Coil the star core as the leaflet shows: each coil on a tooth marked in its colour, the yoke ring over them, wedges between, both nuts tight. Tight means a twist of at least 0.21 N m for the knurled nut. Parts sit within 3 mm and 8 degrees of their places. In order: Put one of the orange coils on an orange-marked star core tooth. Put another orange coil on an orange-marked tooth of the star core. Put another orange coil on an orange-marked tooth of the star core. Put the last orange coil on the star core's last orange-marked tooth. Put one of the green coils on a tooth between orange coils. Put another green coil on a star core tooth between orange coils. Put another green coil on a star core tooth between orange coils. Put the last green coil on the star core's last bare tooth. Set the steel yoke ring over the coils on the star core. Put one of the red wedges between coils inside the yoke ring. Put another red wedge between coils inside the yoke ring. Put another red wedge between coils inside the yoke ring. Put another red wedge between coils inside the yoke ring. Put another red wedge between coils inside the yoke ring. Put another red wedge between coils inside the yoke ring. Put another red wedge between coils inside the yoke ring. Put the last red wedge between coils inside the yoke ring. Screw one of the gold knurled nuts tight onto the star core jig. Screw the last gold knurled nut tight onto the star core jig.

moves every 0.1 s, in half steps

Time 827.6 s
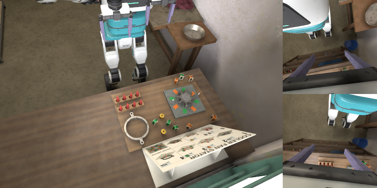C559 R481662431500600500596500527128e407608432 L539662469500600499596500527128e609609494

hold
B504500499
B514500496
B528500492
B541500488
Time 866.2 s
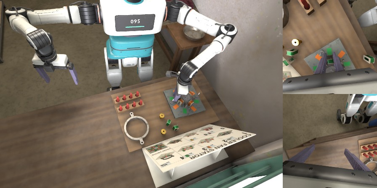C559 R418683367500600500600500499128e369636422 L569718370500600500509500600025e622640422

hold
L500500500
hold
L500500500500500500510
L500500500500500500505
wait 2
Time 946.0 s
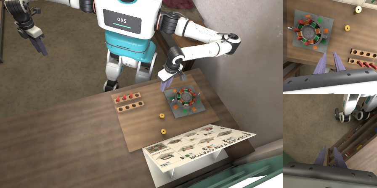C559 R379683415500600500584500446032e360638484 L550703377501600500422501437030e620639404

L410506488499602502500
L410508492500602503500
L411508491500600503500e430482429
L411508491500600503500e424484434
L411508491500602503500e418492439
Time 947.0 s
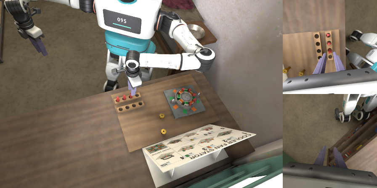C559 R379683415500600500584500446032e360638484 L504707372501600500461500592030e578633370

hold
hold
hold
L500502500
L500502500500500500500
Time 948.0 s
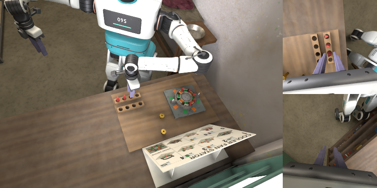C559 R379683415500600500584500446032e360638484 L502713372500600500466500594030e577637369

hold
hold
L500498500500498500470
hold
L500500500500500500500
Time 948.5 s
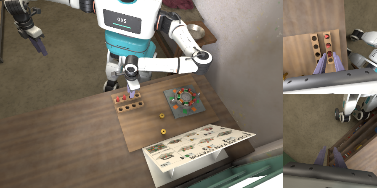C559 R379683415500600500584500446032e360638484 L502714372500600500465500594017e577637369

hold
hold
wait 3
L506468499500502500500
L520438497500506500500
L559436490500518500500
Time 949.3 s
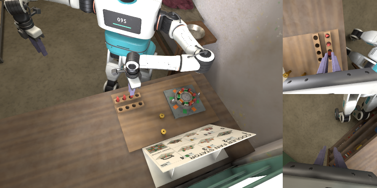C559 R379683415500600500584500446032e360638484 L504707371500600500467500594014e579634370

L600454483500532500500e600486549
L621464478502538501500e613498565
L625468479501540498500e607508573
L625470479500540497500e592512578
L627472477501540498500e581512582
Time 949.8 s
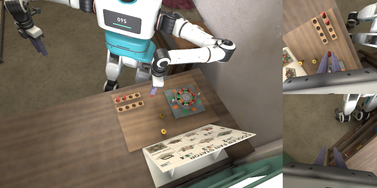C559 R379683415500600500584500446032e360638484 L532697367499600500497500600014e608635389

L627472477501540498500
L627476477500540497500
L625492476500540497500
L619508477500538497500
L596520482500530497500
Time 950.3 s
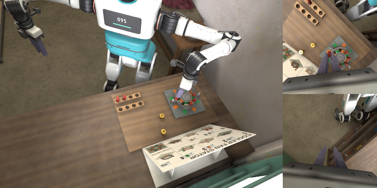C559 R379683415500600500584500446032e360638484 L566692361499600500534500594014e623641411

L567524489500522497500
L535516493
L512506496
L501500498
hold
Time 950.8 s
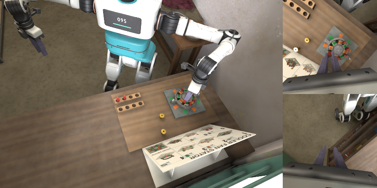C559 R379683415500600500584500446032e360638484 L578696358500600500546500589014e625642415

L500502500
L498514499
L498528499500502500500
L498536499
L500540500
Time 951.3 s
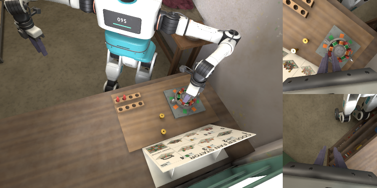C559 R379683415500600500584500446032e360638484 L578701358500600500547500588014e626643416

L500542500
L500542500
L500528500
hold
hold
L500500500500500500510
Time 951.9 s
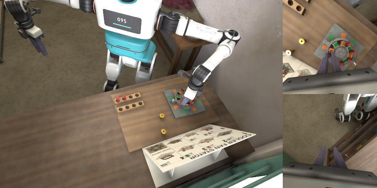C559 R379683415500600500584500446032e360638484 L578709358500600500547500588014e626643416

hold
hold
hold
hold
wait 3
L493472500500498500506
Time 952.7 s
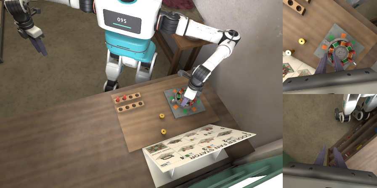C559 R379683415500600500584500446032e360638484 L578709358500600500547500588024e626643416

L480448501500494500500
L442458506500484500500
L403482512500472500500
L386500515501468498500e460480425
L382506514500466500500e450478418
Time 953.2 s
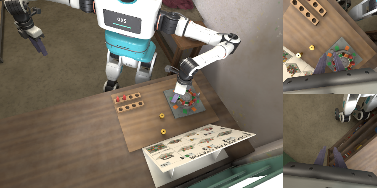C559 R379683415500600500584500446032e360637484 L559702360501600500530500595030e620640404

L382508514499466502500e442478420
L384510516502466501500
L383508513502466501500
L380508513500466503500
L380510513499466502500
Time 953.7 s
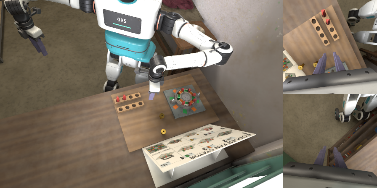C559 R379683415500600500584500446032e360638484 L530704364501600500502500600030e600635381

L382510514499466502500e401486439
L383510513499466502500
L390510513499468502500
L411508511499474502500
L437506507499482502500
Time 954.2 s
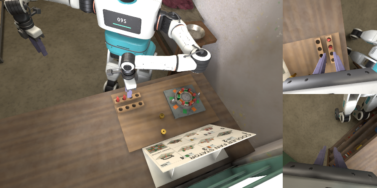C559 R379683415500600500584500446032e360638484 L497707368501600500470500595030e572634368

L467504501500490503500
hold
L500500500499500502500
L500498500
L500502500
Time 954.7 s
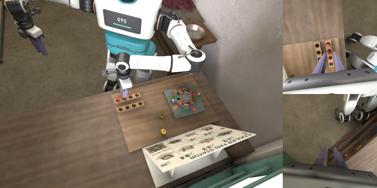C559 R379683415500600500584500446032e360638484 L493707368500600500465500594030e568634367

L501514498
L501528498
L500532500
L500528500
L500516500
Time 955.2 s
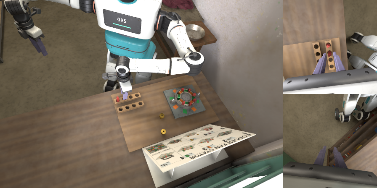C559 R379683415500600500584500446032e360638484 L493713368500600500466500594030e568637367

hold
hold
L500500500500500500470
hold
hold
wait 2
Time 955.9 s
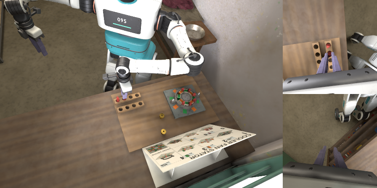C559 R379683415500600500584500446032e360638484 L493714368500600500466500594014e568637367

hold
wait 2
L504470501500504500500
L514444500500512500500
L548446505500542500500e553474515
L587462508500574500500e590482529
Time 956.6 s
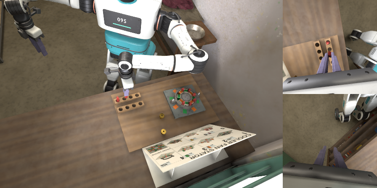C559 R379683415500600500584500446032e360638484 L496706368500600500474500596014e573633368

L607474507502590501500
L612482508503596500500
L611484510501598498500
L612484508501596498500
L612484508501596498500
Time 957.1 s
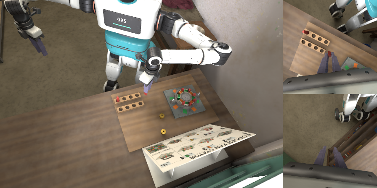C559 R379683415500600500584500446032e360638484 L528699371499600500564501577014e603635384

L612484508501596498500
L611484510501596498500
L609486509500594497500
L607490507500592497500
L605494508501590498500
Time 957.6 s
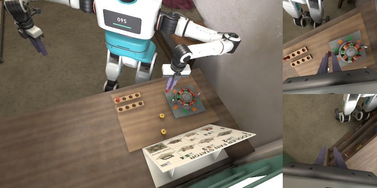C559 R379683415500600500584500446032e360638484 L558695373499600500600501498014e623641409

L590500508501578498500
L573504505500560500500
L543504501500536497500
L517502500
hold
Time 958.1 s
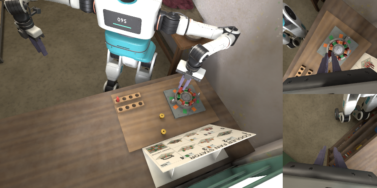C559 R379683415500600500584500446032e360638484 L574696375500600500588500453014e628644424

L500500500500500500500
hold
L498502499
L498512499
L498526499
L500534500
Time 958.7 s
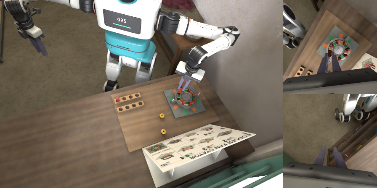C559 R379683415500600500584500446032e360638484 L573698374500600500588500453014e628644424

L500538500
L500542500e501508508
L500546500e501508506
L499532502
hold
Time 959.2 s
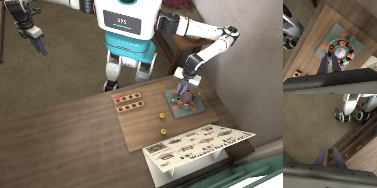C559 R379683415500600500584500446032e360638484 L573709374500600500588500453014e628645425

hold
L500500500500500500510
hold
hold
hold
hold
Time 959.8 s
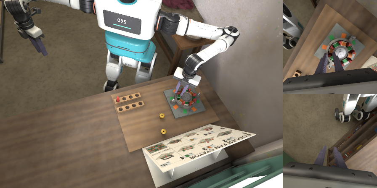C559 R379683415500600500584500446032e360638484 L573710375500600500588500453024e628645425

hold
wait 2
L492470497500494500506
L478446497500484500500
L443458494500456500500
L406484490500428500500e467480408
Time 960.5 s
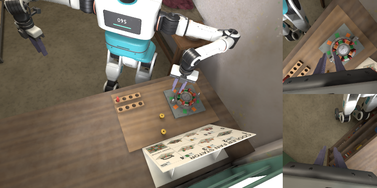C559 R379683415500600500584500446032e360638484 L564701373500600499597500476030e627644419

L388500489501414498500e450472391
L383506488500410500500e437470389
L382508487500406500500e429476393
L380508486499404502500e411482398
L376510485499404502500e401482405
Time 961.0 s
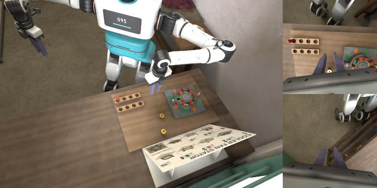C559 R379683415500600500584500446032e360638484 L532703370501600500581499558030e608637388

L376510485499404502500
L376508485499404502500
L376510485499402502500
L376510485498404503500
L377510487498406503500
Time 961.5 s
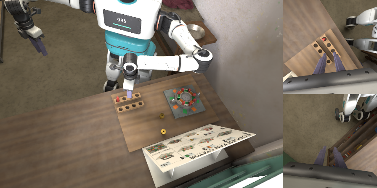C559 R379683415500600500584500446032e360638484 L498706366501600500504500600030e576634369

L396508488499420502500e400494478
L422508489499438502500e422492489
L454504492498462503500
hold
L498500499499498502500
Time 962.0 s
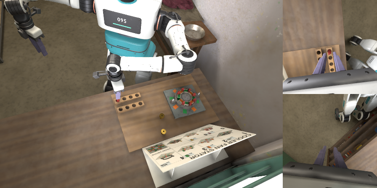C559 R379683415500600500584500446032e360638484 L484707365500600500466500594030e559633366

hold
hold
L501512498
L501526498
L500532500
L499530502
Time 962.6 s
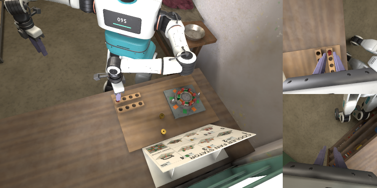C559 R379683415500600500584500446032e360638484 L484711365500600500466500594030e559636366

L500520500
hold
hold
L500500500500500500470
hold
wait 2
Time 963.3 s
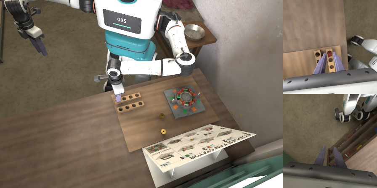C559 R379683415500600500584500446032e360638484 L484714365500600500466500594019e558637366

hold
hold
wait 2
L504468501500502500500
L517440500500508500500
L557442499500530500500
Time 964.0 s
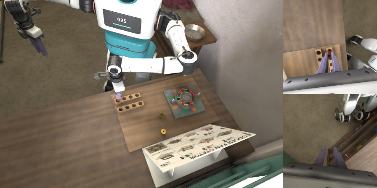C559 R379683415500600500584500446032e360638484 L485709365500600500467500594014e561634366

L598460501500552500500
L619470501500560500500
L625476500501564498500
L625478500502566497500
L625478500501566498500
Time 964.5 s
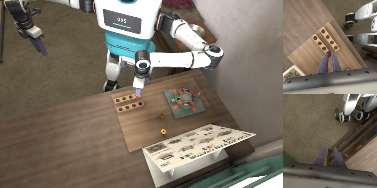C559 R379683415500600500584500446032e360638484 L516699365499600499523501597014e591633376

L626478501501564498500e604506574
L626478501501564498500e596508583
L625478500501566498500e584514586
L625480500501566498500
L626488501501564498500
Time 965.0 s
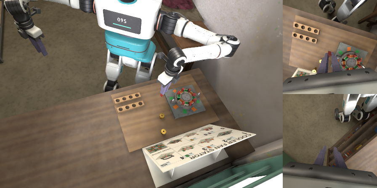C559 R379683415500600500584500446032e360638484 L550693365499600500575501566014e617637399

L621500502500562497500
L598514501500552497500
L569524500500540497500
L537520499501522498500
hold
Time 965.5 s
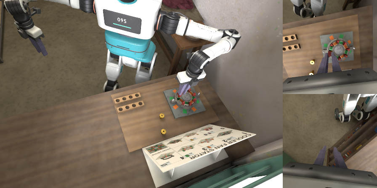C559 R379683415500600500584500446032e360638484 L572696366499600500595501530014e626643417

hold
hold
L500514500
L500528497
L500536497
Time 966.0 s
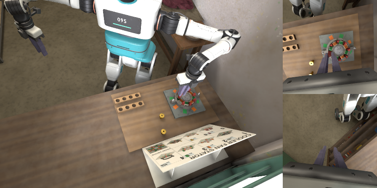C559 R379683415500600500584500446032e360638484 L572699365500600500596500530014e626643417

L500540500
L500544500
L500544500
L500528500
hold
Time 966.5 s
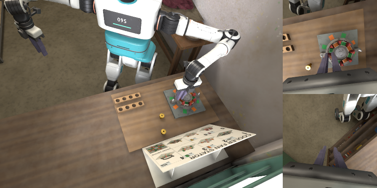C559 R379683415500600500584500446032e360638484 L572710365500600500596500530014e626644418

hold
L500500500500500500510
hold
hold
hold
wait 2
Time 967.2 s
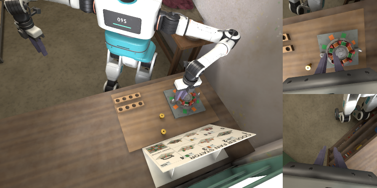C559 R379683415500600500584500446032e360638484 L572710365500600500596500530024e626644418

hold
hold
L495470494500488500518
L486444485500470500500
L469456471501438498500
L456484459501408498500
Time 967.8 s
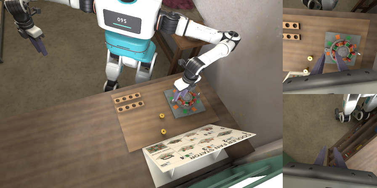C559 R379683415500600500584500446032e360638484 L568701361500600500580500560042e624642412

L451500451500396497500e468486438
L453508452498394499500e466484441
L455516453498392499500e467490447
L455526456500392500500e466494451
L456532459500392500500
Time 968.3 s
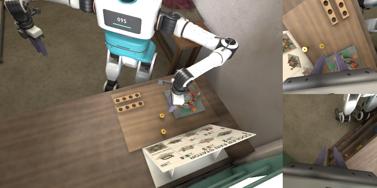C559 R379683415500600500584500446032e360638484 L555706348500600501491499600042e614639396

L458532458497394500500
L462532463497402500500
L469528468498416499500
L482516480498450499500
L493506493
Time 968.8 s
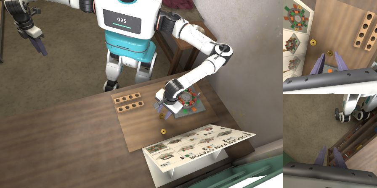C559 R379683415500600500584500446032e360638484 L547712340501600501428500570042e606641386

hold
hold
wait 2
L502498501
hold
hold
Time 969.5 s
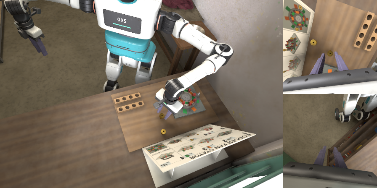C559 R379683415500600500584500446032e360638484 L547712340500600500429500570042e606641386

hold
L500524503
L500544503
L502534501
hold
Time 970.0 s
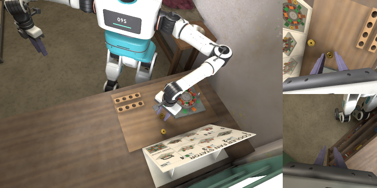C559 R379683415500600500584500446032e360638484 L547718340500600500429500570042e606642386

hold
L500500500500498500460
L500500500500498500460
L500500500500500500460
L499500502500500500467
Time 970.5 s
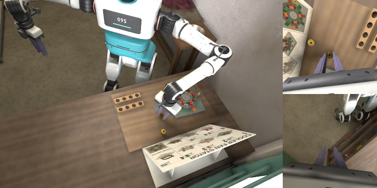C559 R379683415500600500584500446032e360638484 L547718340500600500428500570025e606642386

L500500500
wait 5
L505474506500478500500
L511450515500450500500
L515448523500426500500e519480521
L520462527501410498500
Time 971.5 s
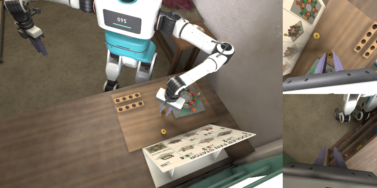C559 R379683415500600500584500446032e360638484 L549710343500600500409500542025e609640389

L522470528501402498500
L522472531500400500500
L522470531500400500500
L522470531501400498500
L522472531501400498500
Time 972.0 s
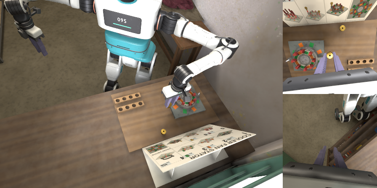C559 R379683415500600500584500446032e360638484 L555703351500600499409499460025e615639397

L521476529501402498500
L522480531501402498500
L524486532501400498500
L526492533500402500500
L524498532502412501500
